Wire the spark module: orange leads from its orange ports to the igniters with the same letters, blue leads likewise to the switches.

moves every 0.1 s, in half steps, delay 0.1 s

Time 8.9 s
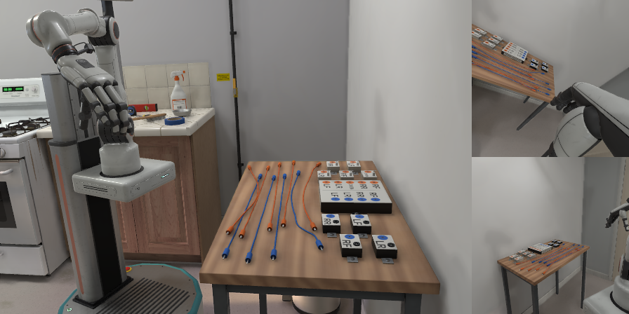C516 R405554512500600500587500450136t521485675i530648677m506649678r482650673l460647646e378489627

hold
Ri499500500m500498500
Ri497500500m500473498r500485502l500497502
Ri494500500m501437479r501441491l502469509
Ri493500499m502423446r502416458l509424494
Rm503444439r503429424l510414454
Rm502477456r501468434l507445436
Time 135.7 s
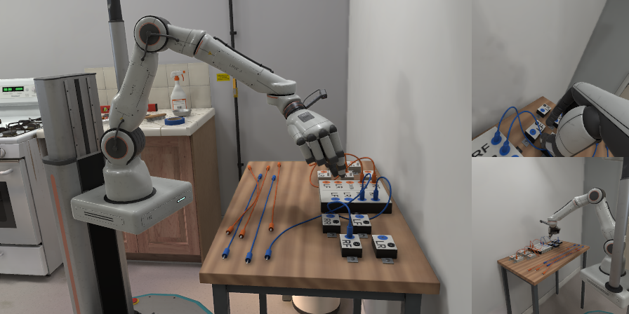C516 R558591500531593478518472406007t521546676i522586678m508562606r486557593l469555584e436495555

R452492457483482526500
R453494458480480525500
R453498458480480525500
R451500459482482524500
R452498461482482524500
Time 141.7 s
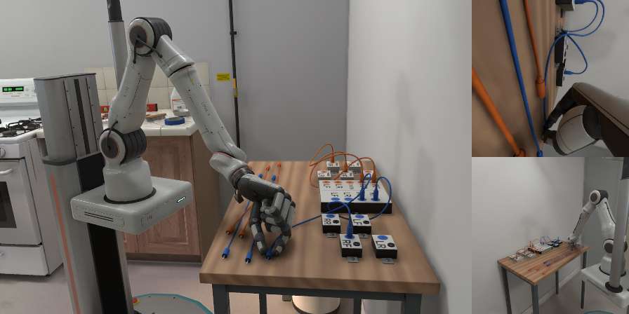C516 R510622457483556419597496477000t520554676i523580679m509562592r486558581l469559573e436497541

R500448500513510488500i503482494r500502498
R503440501518514480500t502514496i501485495m500501498l500500499
R505438502521518477500t502515495i501484494r500502499
R506440504523518476500t502511497i501488496m500501499r499502499
R509442505523518476500t502510497i502490497
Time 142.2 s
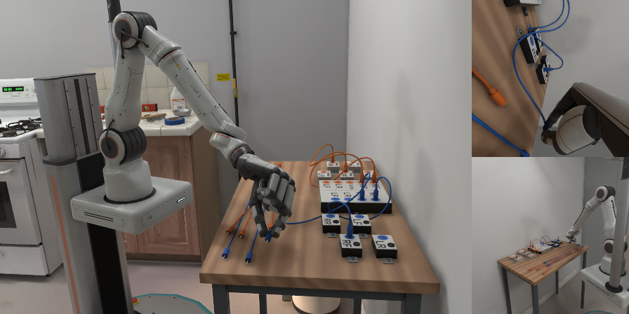C516 R511608458484571431592484463000t520553677i523580679m509564589r486561579l469559572e424492547

R509442507521518477500t502509497i502491497
R513446512521518477500t501508497i501492497m500500501
R519448514521518477500t501508498r500500501l501500501
R524456518522518478500m500499501
R529464523523520478500
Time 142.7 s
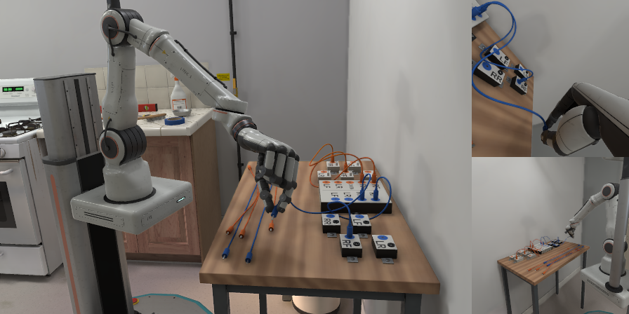C516 R517595463492586450579474444000t520552677i523580679m509564590r486561580l469559573e416490551

R532474526523520476500t502510497i502491497
R533480528521518477500t502512497i502489497m500500499r500500499
R535486529521518477500t502513496i502488496l500500499
R536490531521518477500t502515495i502486495
R536496531523518476500t502516495i502484495
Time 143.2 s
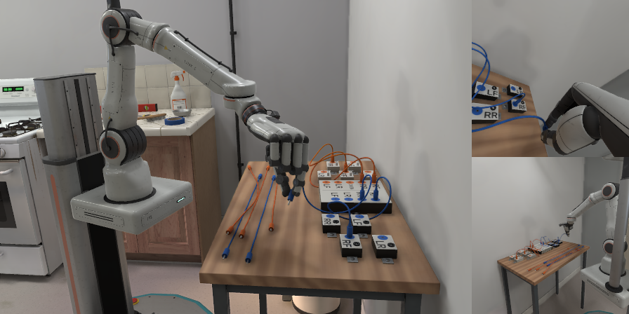C516 R527590472505595469560472425000t521553677i523580679m509564589r486561580l469559572e417490552

R536496531523516476500
R536500531521516477500
R536500531521518477500i503483494
R534504532523518476500
R533506530523518476500
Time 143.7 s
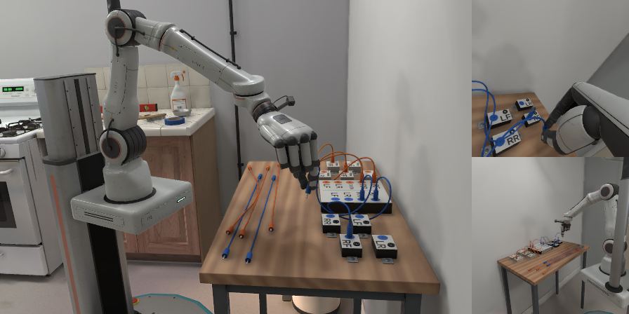C516 R539591481523596486540478411000t520553677i523580679m509564589r486561579l468559572e420491551

R533512530521518477500
R533518530521518477500
R527528524521516477500
R521536520523516476500
R513546516523518476500
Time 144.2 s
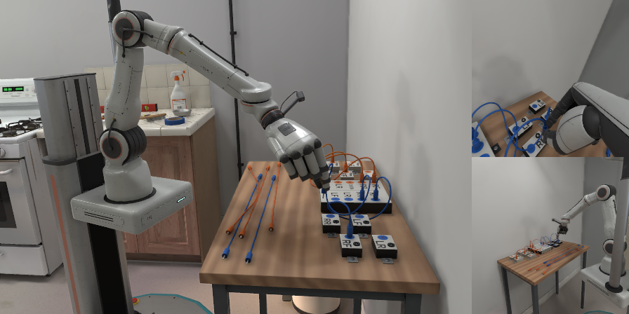C516 R549597489543590500520490403000t520553677i523580679m509564589r486561579l468559572e426492550

R509550512521518477500t502514495i502486495
R502548506515512483500t502516495i502484494
R499538503509508490500t502515495i502486495
R496520501504504494500t502514496i502487496
Rt502509497i501492497r500501499
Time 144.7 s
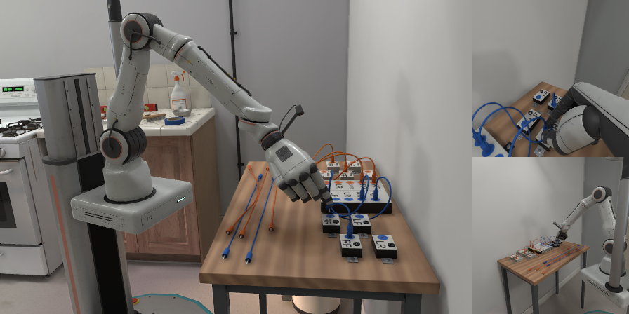C516 R551608491556583505509500400000t520553677i523580679m509564589r486561579l468559572e431494548

R497498499t502508498i501492498r500501500
Rm500500501l501500501
Rt502509497i502491497
R496498500501500502500i502490496l501500500
R496498500499500503500t501510497
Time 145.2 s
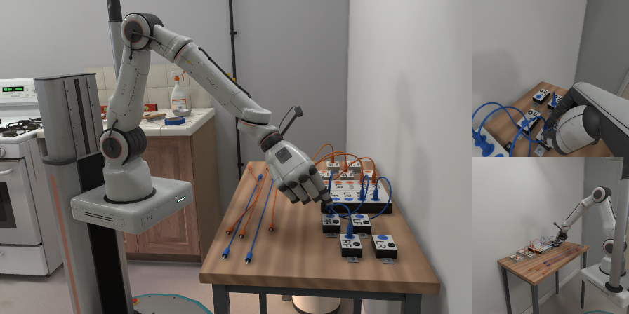C516 R551608491555583505509500400000t521553676i523580679m509564590r486561580l469559573e431494548

R496504500i501490497m500500499
R498508501
R504506499
R512500497
R516498498
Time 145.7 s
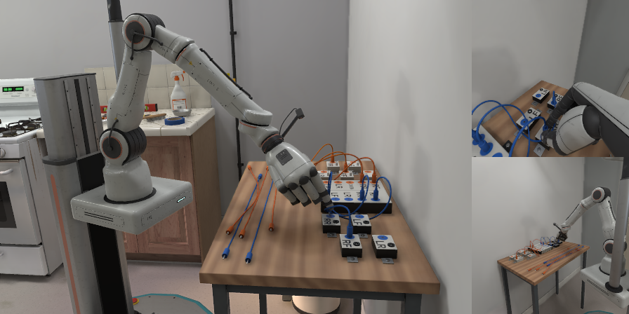C516 R552610491555584505510499400000t520553676i523580679m509564589r486561580l469559572e433495548

R516498498
R500498500
R482498503
R481496501
R491498499
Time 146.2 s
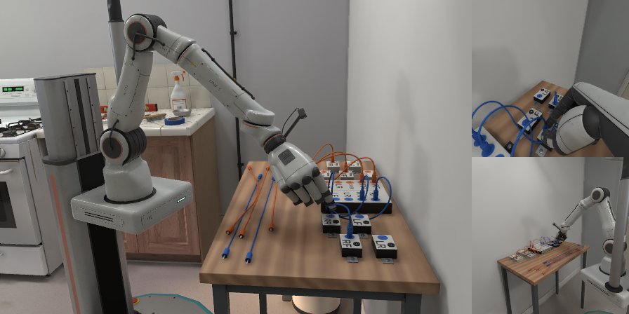C516 R552610491555584504509499400000t520553676i523580679m509564589r486561580l469559572e433495548

R497502499
R498506501
R498508501
R498510501
R498516501t502510497i502488496
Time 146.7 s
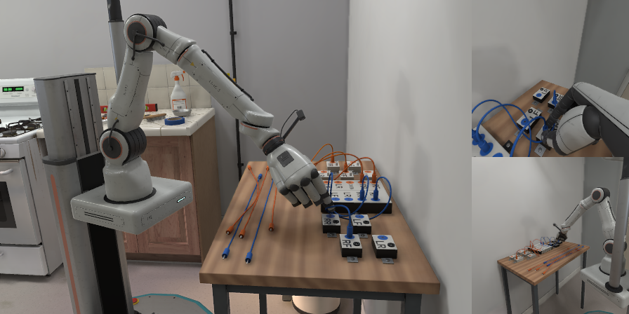C516 R552611491555584505510499400000t521553676i523580679m509564589r486561580l469559572e434495547

R496520500t502512497i502487496
R496516500t502514496i503485495
R498512501t501516495i503483494
Rt501518494i503481493
Rt501519493i503480492
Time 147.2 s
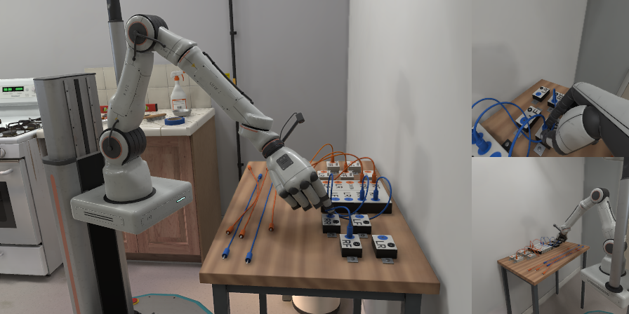C516 R551613490555583504509499400000t522553677i523580679m509564589r486561580l469559572e435495547

Rt501523492i503476491
Rt502531488i505469486
R497512503t502532487i506468485
R497514503
R498518501i505467485
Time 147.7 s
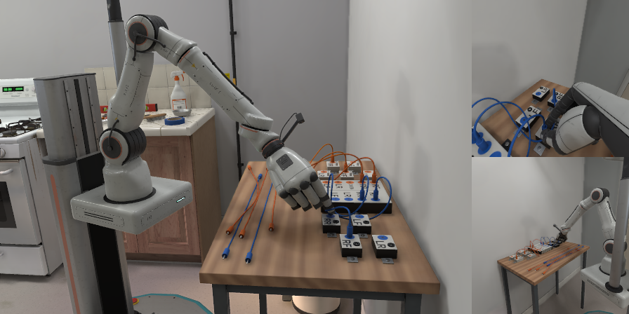C516 R551613491555583504509499400000t522554676i524579678m509564589r486561580l469559572e435495547

R498520501
R499522503
R499526503
R498526501
R498526501
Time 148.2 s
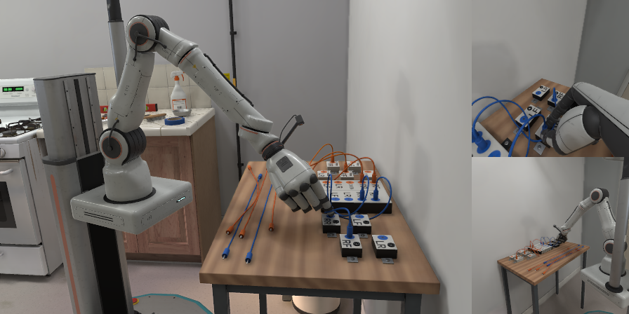C516 R551614491556583504509499400000t522553676i523579678m509564589r486561580l469559572e435496547

R496528501
R496530501
R498528501
R499516503
R499506503
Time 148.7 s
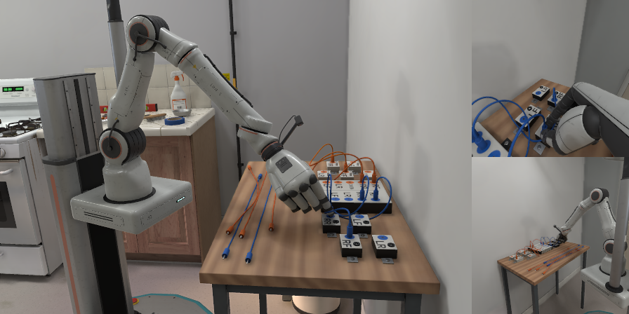C516 R551614491556583504509499400000t522554676i523579678m509564589r486561580l469559572e435496547

R499504503
hold
hold
R498504501t503531487i506468486
R498502501t502523491i504477490m500500503r500499502l501499502
R496500501t500506497i501494496m500499506r500498504l501498505
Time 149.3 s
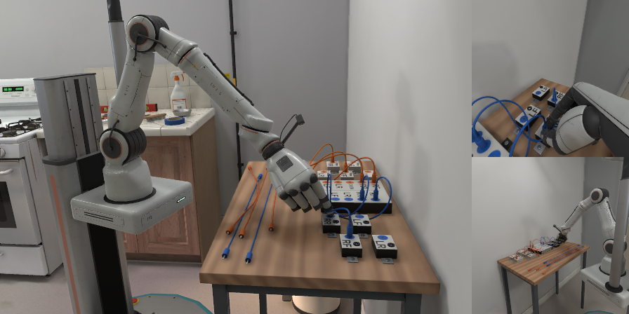C516 R551614491555583504509499400000t522554676i523579678m509564589r486561580l469559572e435495547

R496498501t500494500i500506499m500498513r500497512l502496509
R486488501499498503500t499493500i499507500m500499508r500497510l501498509
R474474500495496504500t499492501i499507501l500499506
R471464498487490512500t500496501i499504501m499500503r500500503
R476464499481484518500t500499500i499501500m499499505r500500502l500500502
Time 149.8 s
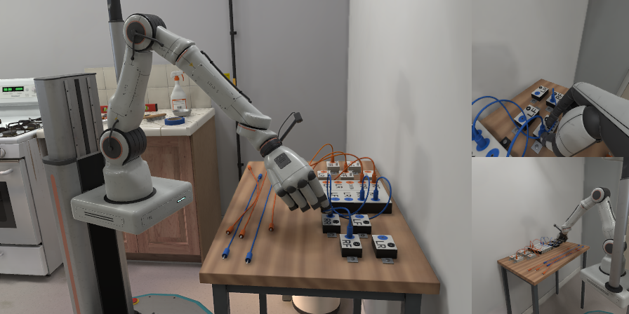C516 R548611491552585503512496401007t521546676i522586678m509562600r486557592l470556583e430493549

R481462501479482523500
R486460501477480524500t500501500i500499500m500500503
R488458503477480524500m500501501
R488460503478482522500
R488458503478480522500
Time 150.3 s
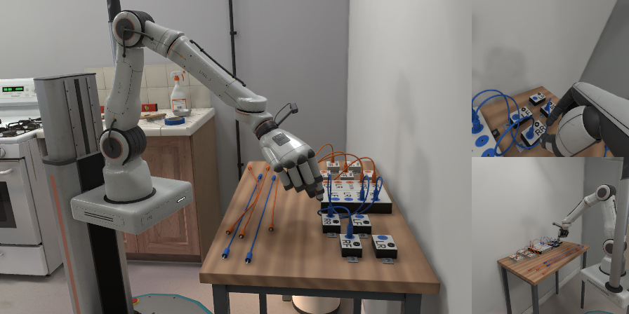C516 R542600490533594492531481407007t521546677i522587678m509562606r486557593l470556585e423491552

R484462504479480523500
R481466506477482524500
R474472504477482522500
R467480504478480522500
R464488506479480523500
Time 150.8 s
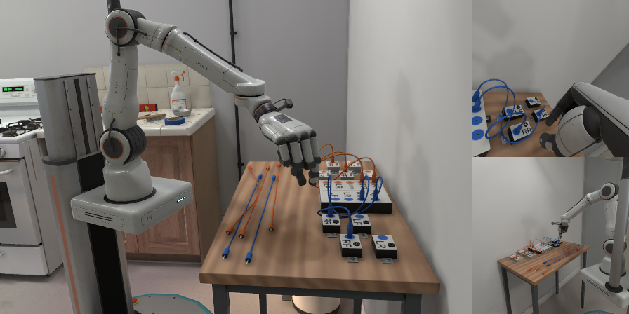C516 R536592491515596476553472420007t521546677i522586678m509562605r486557593l470556585e416490555

R461494505479482523500
R461498505478482522500
R461504505478480522500
R462510507479482523500
R464518506479482523500
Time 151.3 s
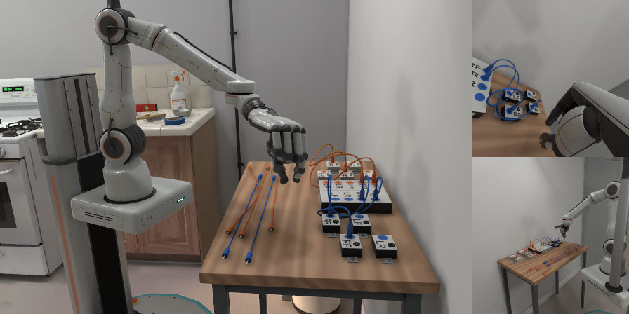C516 R525591491501591458572470438007t521546677i522586678m509562605r486557593l470556585e409489557

R467522504478482522500
R472530505477482524500
R476536505477482524500
R483542505479482523500
R489542504478480522500
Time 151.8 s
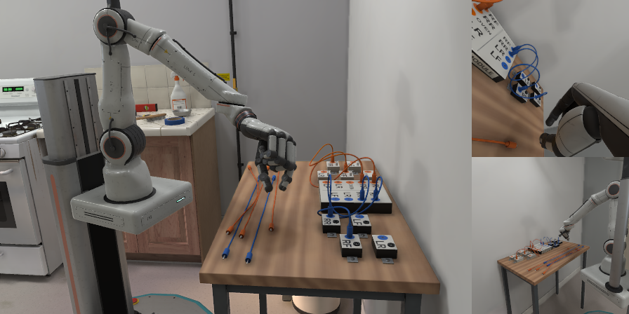C516 R517598492491579439588477458007t521546677i522586678m509562605r486557593l470556585e411489557

R491544504478480522500
R491544504479482523500
R493544503479482523500
R493544503480482521500
R494544502484486515500
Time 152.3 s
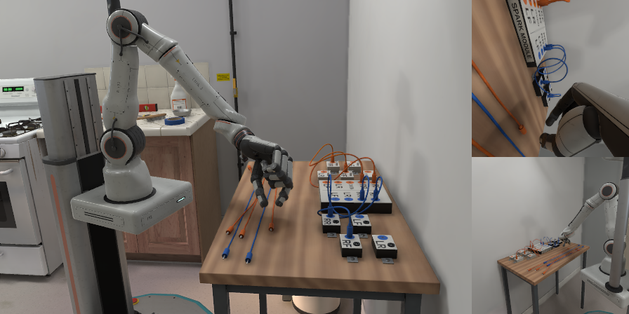C516 R515609492488562422597491478007t521546677i522586678m509562605r486557593l470556585e423491556

R496538501489490511500
R498522501
hold
hold
R497498499
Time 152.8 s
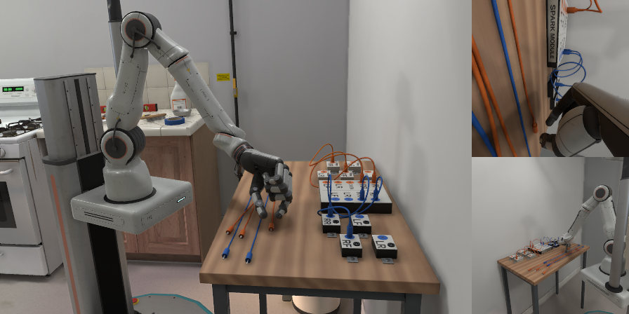C516 R515615492489556418599497484007t521546677i522586678m509562605r486557593l470556585e428492555

R497502499
R499512498
R499524498500502500500
R499528498
R497526499
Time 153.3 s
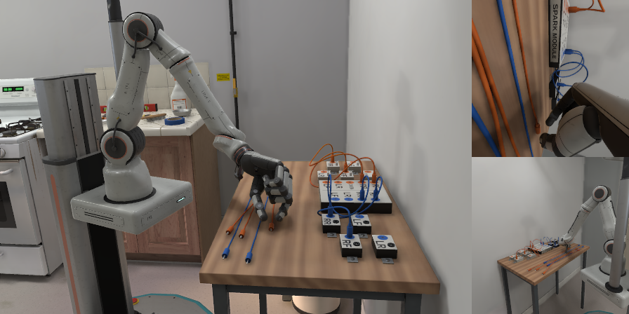C516 R515619492488556418599497483007t521546677i522586678m509562605r486557593l470556585e433494555

R497520499
R497514499
hold
Rt502500500
Rt503500500
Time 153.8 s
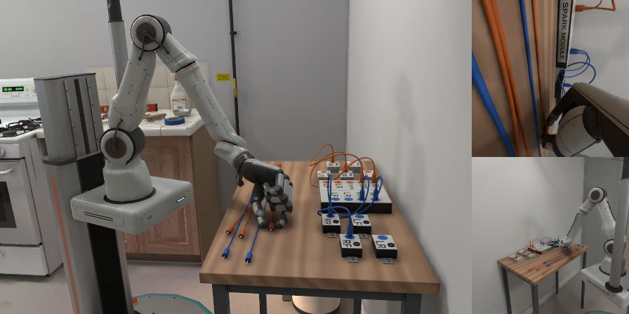C516 R515623492488556418599496483006t519546676i522586678m509562605r486557593l470556585e436495554

hold
Rt503503500i501497500
Rt502505500i500495500
Ri501495500
Rt502505500i501493500
Rt502505500i501492499
Rt501505500i501491499
R495504498t501501500i501493499
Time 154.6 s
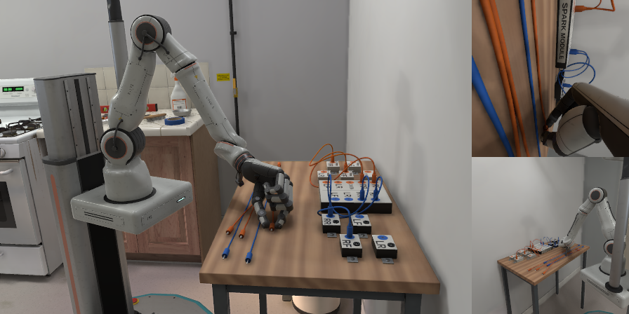C516 R515623492488556418599496484000t520551677i522582679m509562605r486557593l470556585e436495554

Rt502508497i502488496m500500498r500500499l501500499
Rt503515495i503481493m500499495r500500496l501500496
Rt503521493i504477491
Rm500500495r500500496l501501496
Rt503520493i504477491m500500495r500500496l501501496
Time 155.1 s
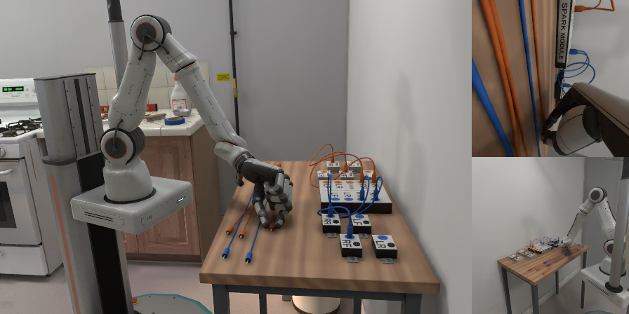C516 R515623492489556418599496484000t520553676i523580679m509561601r486557590l470556581e436495554

Rr500500496
Rm500500496r499501496l500501497
Rm500500496r499501496l500501497
hold
Rm500500496r500501496l500501497
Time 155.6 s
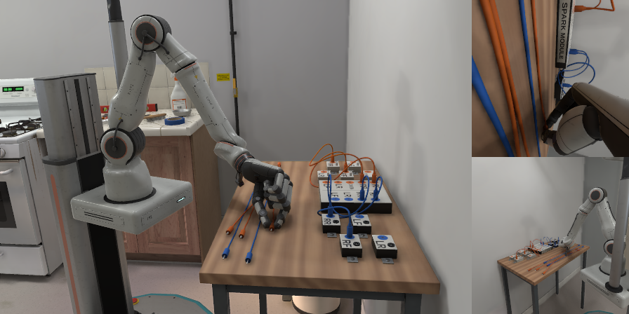C516 R515623492489556418599496484000t520554676i523580679m509562594r486558584l470558576e436495554

R496502500
R496486500503502501500t503517494i504479492m500501497r500502498l500501498
R496468500503504497500m500501497r500502498
R503444501510510487500t502516494i503481493m500502498l500501499
R507432506516518481500t502511497i502487496m500501498r499502499
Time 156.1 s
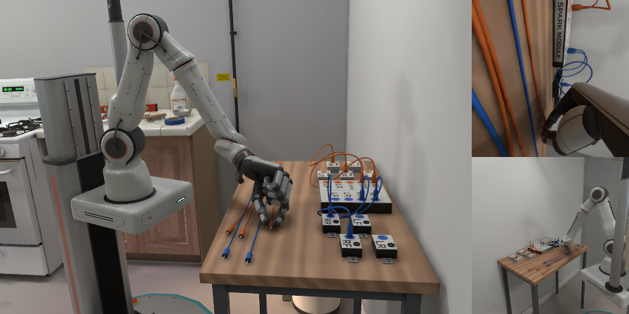C516 R515618492488557419598494481000t521553676i523579679m509563590r486560580l469559573e429493555

R514428509519522477500t502510497i501489496
R519432514518522476500t502509498i502490497
R522434517518522476500t502508498i501491497
R526436517518522476500m500500501
R533444523518522476500
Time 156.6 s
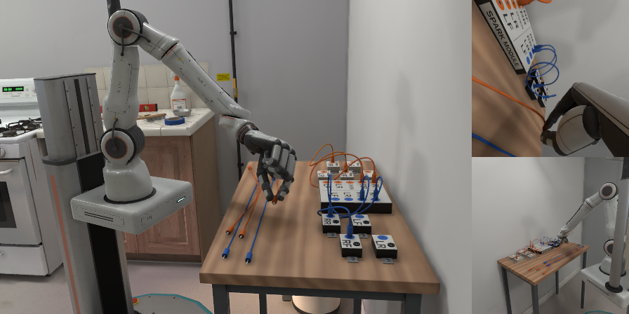C516 R520601496488573433589478460000t521551677i523580679m509564589r485561579l469560572e417490557

R538452530518522476500t501510497
R541464533518522476500t501511497i502489497
R545474536518522476500t501513496i502488496
R547482537518522476500t501514496i502486496
R548488539518520476500t502515495i502484494
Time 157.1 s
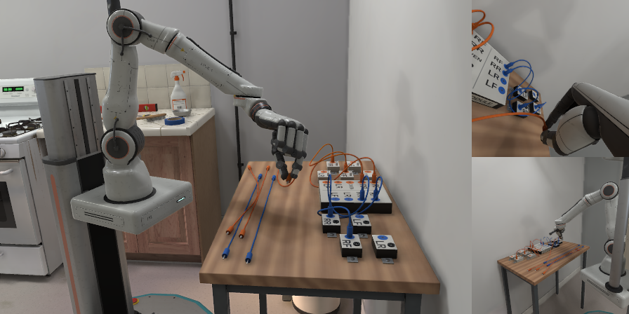C516 R532591506495586449571468438000t521552677i523580679m509564590r485561579l469560572e421490558

R546492540518520476500t503517495i503483494m500500499
R546496540518520476500
R548496539518520476500t502516495
R548498539518522476500
R548498539518522476500
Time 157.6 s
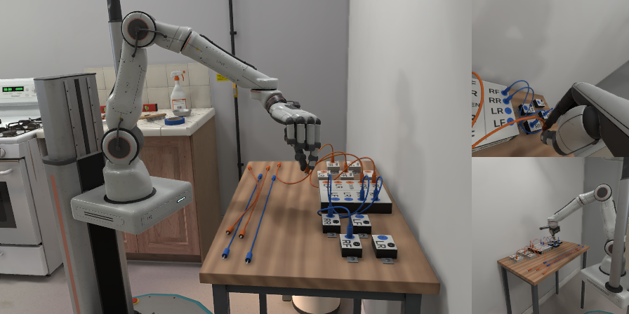C516 R546590518507593464549466420000t521552677i523579679m509564589r485561579l469560572e431493560

R546498540518520476500
R544496541517520474500
R544498541517520474500
R546502540520520475500
R545504538520520475500
